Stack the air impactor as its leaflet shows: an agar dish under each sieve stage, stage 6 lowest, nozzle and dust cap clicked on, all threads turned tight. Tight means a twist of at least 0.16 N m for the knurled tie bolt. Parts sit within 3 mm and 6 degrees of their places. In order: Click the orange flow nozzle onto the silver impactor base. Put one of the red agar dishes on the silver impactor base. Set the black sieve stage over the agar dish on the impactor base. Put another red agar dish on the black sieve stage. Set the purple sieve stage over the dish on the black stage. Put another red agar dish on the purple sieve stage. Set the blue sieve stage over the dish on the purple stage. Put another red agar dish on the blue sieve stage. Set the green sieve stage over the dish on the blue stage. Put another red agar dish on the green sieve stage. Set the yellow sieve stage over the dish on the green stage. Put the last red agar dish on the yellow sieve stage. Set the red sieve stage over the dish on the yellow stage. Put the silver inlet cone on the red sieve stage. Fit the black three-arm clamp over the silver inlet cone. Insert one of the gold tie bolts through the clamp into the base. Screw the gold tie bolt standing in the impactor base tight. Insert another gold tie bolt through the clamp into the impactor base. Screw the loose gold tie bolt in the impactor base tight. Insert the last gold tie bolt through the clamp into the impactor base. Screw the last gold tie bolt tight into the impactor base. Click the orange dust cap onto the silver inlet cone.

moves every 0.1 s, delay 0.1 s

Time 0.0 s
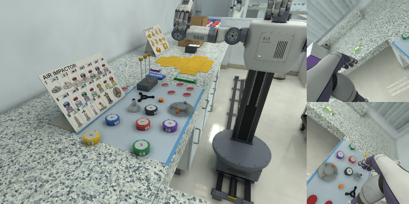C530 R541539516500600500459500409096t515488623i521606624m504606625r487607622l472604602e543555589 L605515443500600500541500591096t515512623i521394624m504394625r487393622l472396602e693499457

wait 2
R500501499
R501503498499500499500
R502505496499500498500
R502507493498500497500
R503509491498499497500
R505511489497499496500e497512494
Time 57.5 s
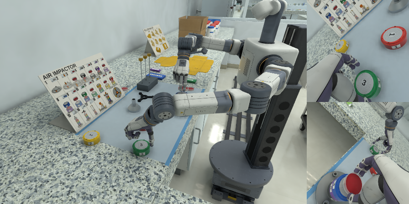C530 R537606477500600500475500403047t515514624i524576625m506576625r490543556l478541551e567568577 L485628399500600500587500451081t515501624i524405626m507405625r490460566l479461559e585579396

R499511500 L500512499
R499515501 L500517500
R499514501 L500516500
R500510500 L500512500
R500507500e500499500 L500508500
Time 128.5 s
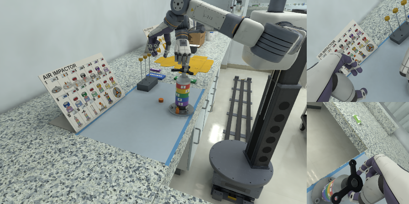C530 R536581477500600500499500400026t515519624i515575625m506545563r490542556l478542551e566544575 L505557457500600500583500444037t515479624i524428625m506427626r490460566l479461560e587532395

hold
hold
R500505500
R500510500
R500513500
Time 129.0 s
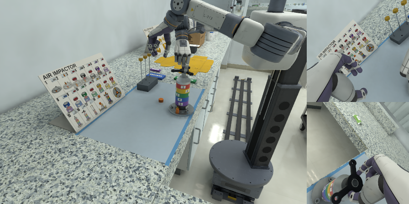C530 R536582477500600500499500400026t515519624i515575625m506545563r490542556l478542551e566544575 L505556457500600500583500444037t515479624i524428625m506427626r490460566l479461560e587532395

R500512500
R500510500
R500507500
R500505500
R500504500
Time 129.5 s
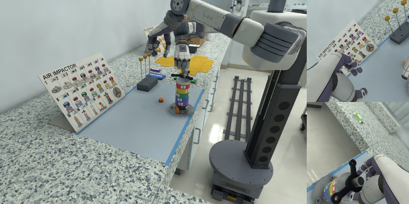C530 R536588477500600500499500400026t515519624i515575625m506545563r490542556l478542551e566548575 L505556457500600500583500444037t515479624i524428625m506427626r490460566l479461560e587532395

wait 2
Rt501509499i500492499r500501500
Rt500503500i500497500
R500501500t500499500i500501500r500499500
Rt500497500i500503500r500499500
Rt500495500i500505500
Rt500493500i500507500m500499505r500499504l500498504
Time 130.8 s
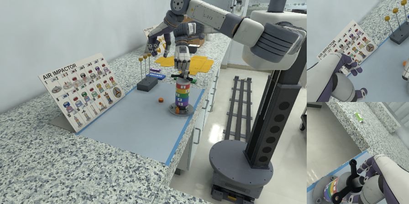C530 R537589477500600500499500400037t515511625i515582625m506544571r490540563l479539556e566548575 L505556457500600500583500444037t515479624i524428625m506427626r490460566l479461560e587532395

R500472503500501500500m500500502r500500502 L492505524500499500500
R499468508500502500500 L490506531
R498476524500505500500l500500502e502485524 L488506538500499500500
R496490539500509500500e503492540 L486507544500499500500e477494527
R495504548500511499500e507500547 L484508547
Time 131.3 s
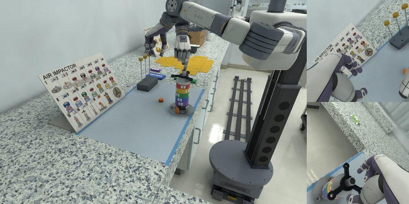C530 R536576481500600500496500400037t515511625i515582625m506544574r490540566l478539558e566541579 L501559470500600500583500445037t515479624i524428625m506427626r490460566l479461560e579532403

R495513549500512499500l501500501e510505548 L484508548500499501500
R496519547500512500500e512508546 L485511547500498500500
R496521544500512500500 L484510546
R496523544500512500500 L484510546500499501500
R495524544500513500500 L484510547500499501500
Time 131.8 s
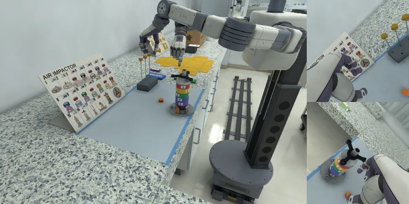C530 R535582506500600500474500403037t515511625i515582625m506544574r490540566l479539560e572544604 L493564495501600500585499447037t515479624i524428625m506427626r490460566l479461560e567530421

R496524544500513500500 L485511547500498500500
R496526543500512499500e521508534 L485511547e486502545
R496527542500512500500 L485512546500499501500e488501547
R495528542500513500500 L485513546500499501500e491503549
R496529540500512500500 L485514545e495506550
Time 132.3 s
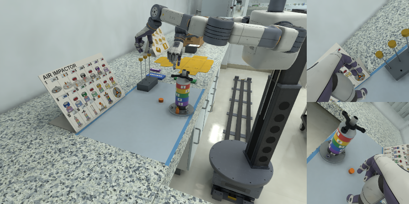C530 R533596529500600499453499412037t515511625i515582625m506544574r490540566l479539560e583549622 L485569520501600500586499449037t515479624i524428625m506427626r490460566l479461560e560531445

R496528538500512500500 L485515543500499501500
R497527533501513500500 L487515538500498501500
R498524526501512500500 L490515531
R499519517500510500500 L493514520
R499515510500507500500 L495512511500499501500
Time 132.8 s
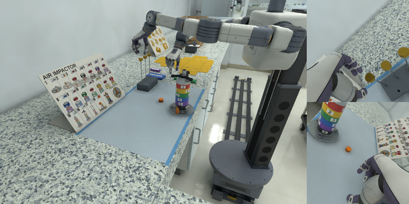C530 R532610547500600500434500425037t515511625i515582625m506544574r490540566l479539560e594555633 L479577542501600500587499450037t515479624i524428625m506427626r490460566l479461560e559536472

R499509504500504500500 L497508505
hold
L500500500500500500500
hold
hold
L501506500
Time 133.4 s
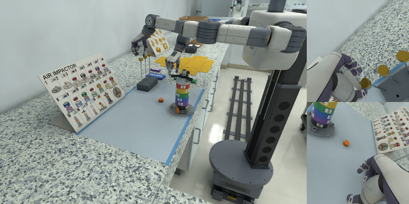C530 R531614550500600500429500430037t515511625i515582625m506544574r490540566l479539560e596557634 L478581545500600500587500451037t515479624i524428625m506427626r490460566l479461560e560538477

L501513499
R500500500 L500515499
L500513499
L500509500
L500506500
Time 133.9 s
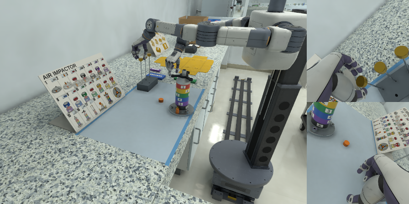C530 R531614550500600500429500430037t515511625i515582625m506544574r490540566l479539560e596557634 L478587544500600500587500451037t515479624i524428625m506427626r490460566l479461560e560540476

hold
hold
hold
Lt500489500i500511500m500512499
hold
Lt500498500i500502500m500502500
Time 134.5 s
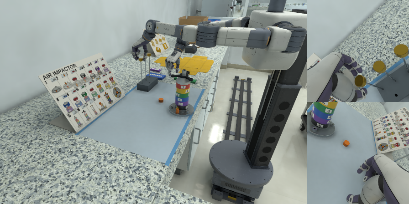C530 R531614550500600500429500430037t515511625i515582625m506544574r490540566l479539560e596557634 L478588544500600500587500451033t515477624i524430625m506429625r490460566l479461560e560541476

Lt501492498i499502499m500502499r500500499l500500499
Lt502481494i498507497m500507496r500500497l500500497
Lt503473491i498513496m499513495l501500497
L500495500i498513496r500500497
L500486500i498514496m499513495r500500497l501499497
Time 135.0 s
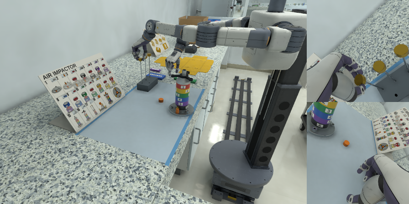C530 R531614550500600500429500430037t515511625i515582625m506544574r490540566l479539560e596557634 L478588544500600500587500451020t515470623i523435625m506435624r490460564l479461557e560541476

L500474500t502476491m500513495r500500497
L501465500r500500497l500500498
L505459495r500500497l500500498e501477492
L512458487500499500500e499474475
L518459478e499475461
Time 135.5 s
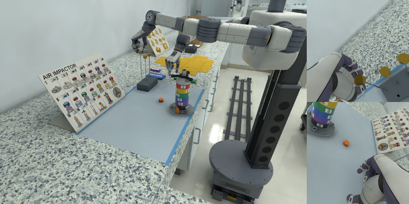C530 R531614550500600499429500430037t515511625i515582625m506544574r490540566l479539560e596557634 L479574544500600500587500451019t515470624i523435625m506435625r490460560l479461554e560534475

L523462472500498500500r500499498l500499498e501479454
L526466469e503480453
L528468469500498499500e507480455
L528470469500498499500t501476491r499499499l500499499
L529472468500498499500
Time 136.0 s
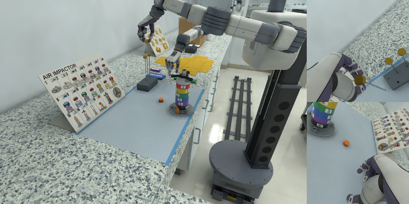C530 R531614550500600500429500430037t515511625i515582625m506544574r490540566l479539560e596557634 L490555529499600500589501454019t515470624i523435625m506435625r491460557l479459551e560522452

L529472466500498499500
L529473466500498499500r500498499
R500500500 L530475466500498499500
L530476466500498499500
L531476465500498499500e520489465
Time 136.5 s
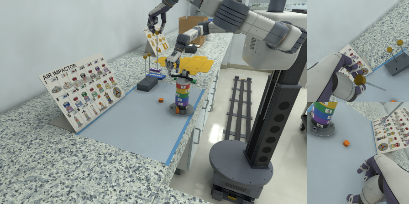C530 R531614550500600499429500430037t515511625i515582625m506544574r490540566l479539560e596557634 L505541512499600500591501458019t515470624i523436625m506435625r490457556l478458551e567516432

L531477465500498499500
L532478464500498499500
L531481463500498499500
L532483463500498500500
L532485463500498500500
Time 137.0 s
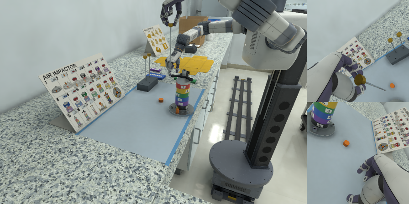C530 R531614550500600499429500430037t515511625i515582625m506544574r490540566l479539560e596557634 L521529493500600500592500461019t515470624i523436625m506435625r490457556l478458551e577513413

L533489462499498499500e528501469
L533495462499498499500e530504469
L530503466500498499500
L523513473500498499500
L515519482500498499500t500476491
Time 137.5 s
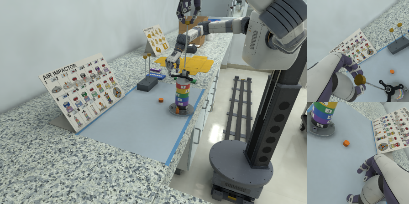C530 R532614550500600499429500430037t515511625i515582625m506544574r490540566l479539560e596557634 L538526473499600500594501465019t515470624i523436625m506435625r490457556l478458551e591515396

L507520491
L502514497
L500506500
L500501501500499500500
hold
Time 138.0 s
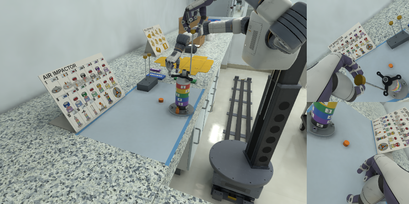C530 R531614550500600500429500430037t515511625i515582625m506544574r490540566l479539560e596557634 L542533468500600500594500466019t514470624i523436625m506435625r490457556l478458551e596520391

hold
hold
L502500497
L505500495500500501500
L506501493500500502500
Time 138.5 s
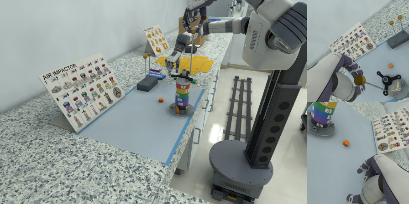C530 R531614550500600500429500430037t515511625i515582625m506544574r490540566l479539560e596557634 L542533467500600500594500467019t513470624i523436625m506435625r490457556l478458551e597520391

L506503493
L503505496
L501505499
L500505500
L500506500
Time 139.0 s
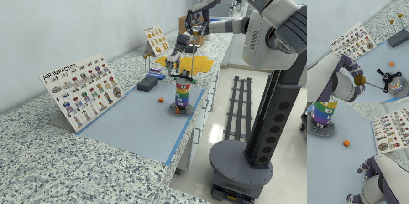C530 R531614550500600500429500430037t515511625i515582625m506544574r490540566l479539560e596557634 L544535465498600500594502467019t513470624i523436625m506435625r490457556l478458551e600522388

L500505500
L500503500
L500502500
hold
hold
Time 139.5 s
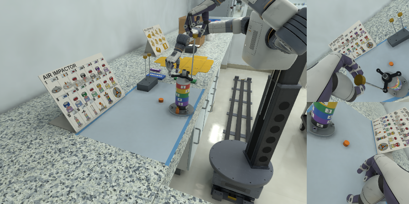C530 R531614550500600500429500430037t515511625i515582625m506544574r490540566l479539560e596557634 L544538465498600500594502467019t513470624i523436625m506435625r490457556l478458551e600523387

hold
L501508500500500501500
L501518500
L501528500
L500535500e507511494
L500540500e508511494
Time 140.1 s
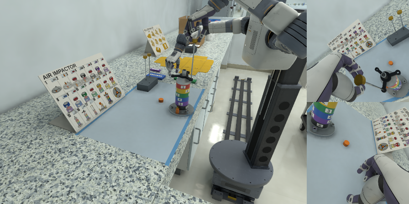C530 R531614550500600500429500430037t515511625i515582625m506544574r490540566l479539560e596557634 L544544465497600500594502467019t513470624i523436625m506435625r490457556l478458551e601527386

L500543500
L501544500
L501543500
L501540500
L500535500t503476491
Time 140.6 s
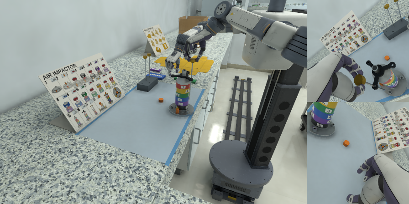C530 R531614550500600500429500430037t515511625i515582625m506544574r490540566l479539560e596557634 L544567465498600500594502467019t513470624i523436625m506435625r490457556l478458551e605534383

L500528500
L500520500
L501511500
hold
hold
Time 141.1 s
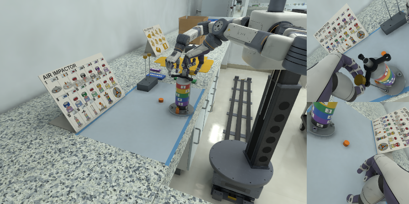C530 R531614550500600500429500430037t515511625i515582625m506544574r490540566l479539560e596557634 L544580465498600500594502467019t514470624i523436625m506435625r490457556l478458551e606539382

hold
L499500500
L498501499
L499503499
L500505500
L500507500
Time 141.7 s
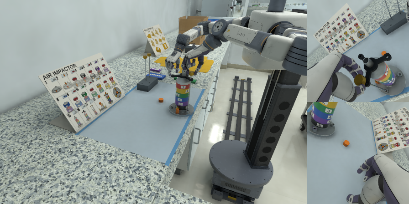C530 R531614550500600500429500430037t515511625i515582625m506544574r490540566l479539560e596557634 L544581465497600500594502467019t514470624i523436625m506435625r490457556l478458551e606539382

L500507500
L500507500
L500506500
hold
hold
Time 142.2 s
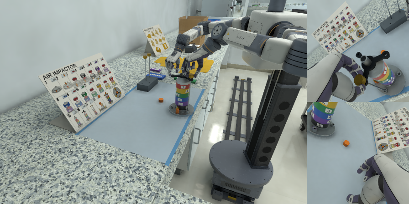C530 R531614550500600500429500430037t515511625i515582625m506544574r490540566l479539560e596557634 L544584465497600500594503467019t514470624i523436625m506435625r490457556l478458551e606540382

L500499500
L500496500
L500496500
hold
hold
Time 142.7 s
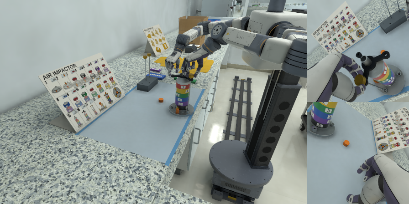C530 R531614550500600500429500430037t515511625i515582625m506544574r490540566l479539560e596557634 L544584465498600500594502467019t514470624i523436625m506435625r490457556l478458551e606540382

L499499500500505499500
L499503500500512497500
L499504500500525498500
L500502500500538499500e509500497
L500501500500544500500
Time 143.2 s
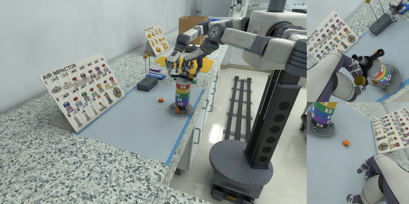C530 R531614550500600500429500430037t515511625i515582625m506544574r490540566l479539560e596557634 L544584465500600500583500444019t514470624i523436625m506436625r490457556l478458551e607540381

L499501500500545500500
L499501500500546500500
L499501500500548500500
Re500501500 L499501500500549500500e471502515
L499501501500550500500t500475491
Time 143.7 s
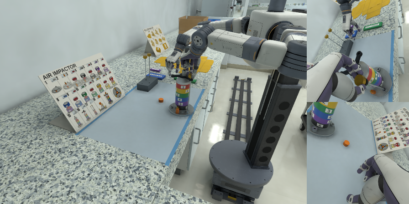C530 R532614550500600500429500430037t515511625i515582625m506544574r490540566l479539560e596557634 L544584465500600500514500401019t515470624i523436625m506436625r490457556l478458551e603541383

L499501501499551499500
L499501501499551499500e461501527
L499501501499550500500
L499500501499550500500
Re500502500 L499500501499550500500e468498532
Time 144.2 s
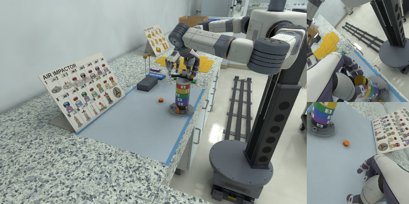C530 R531614550500600500429500430037t515511625i515582625m506544574r490540566l479539560e596556634 L543584465499600501430500428019t515470624i523436625m506436625r490457556l478458551e586542395

L499500502499550500500e471491532
L499500502499538500500e480486524
L500500502499519500500
L500500501
hold
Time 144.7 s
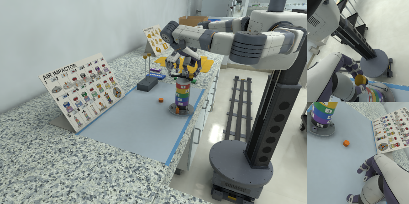C530 R531614550500600500429500430037t515511625i515582625m506544574r490540566l479539560e596557634 L543584465500600501402500481019t515470624i523436625m506436625r490457556l478458551e575539408

Lt499476491i499512496m500510496
L500499501498499500500t499488496i499506498m500505498
L500498501499497500500t500501500i499500500m499500500
L500496501499493500500t500502500i499497500m500498500
L500493501499489500500t500504500i500496500m500496500
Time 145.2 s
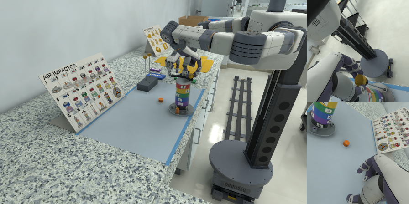C530 R531614550500600500429500430037t515511625i515582625m506544574r490540566l479539560e596557634 L543584465501600501402501479022t515472624i524435625m505435625r490457556l478458551e575539408

L500494500499477501500t500504500i500497500m500496500
L500498499499461501500e521500476
L501500498500452500500m500499500r500502504l500501504
L501500498500448500500i500499500m501499500r500501504l500501503e533499469
L501500499500448500500r500502507l501502505
